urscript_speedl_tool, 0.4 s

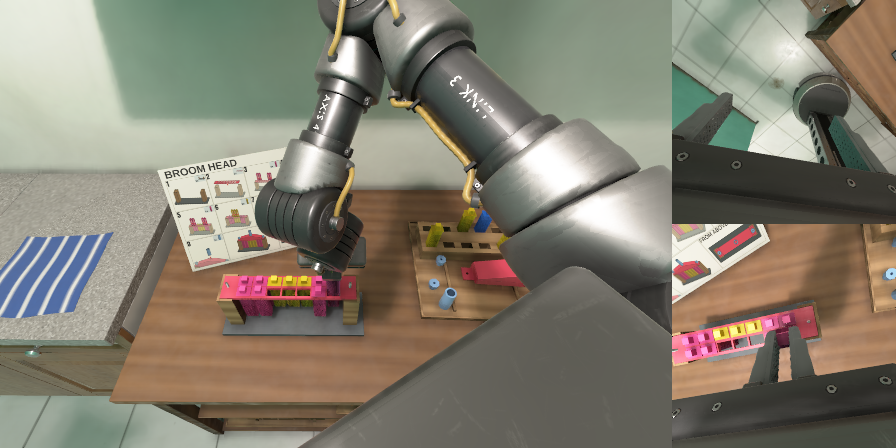R -6 530 349, 1 91 42, 100 0 0, 13. L -594 331 7, 0 100 0, 87 0 50, 110. Base. Head -30 50. Camera 809, 0 77 64, 100 0 0

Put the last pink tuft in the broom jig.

speedl(in_tool([-0.071, 0.000, 0.149, 0.00, 0.00, 0.00]), a=5) # right
rq_move(255) # right
speedl(in_tool([0.000, 0.000, 0.000, 0.00, 0.00, 0.00]), a=5) # left
rq_move(0) # left
set_base([0.000, 0.000, 0.000])
set_head([0.00, 0.00])
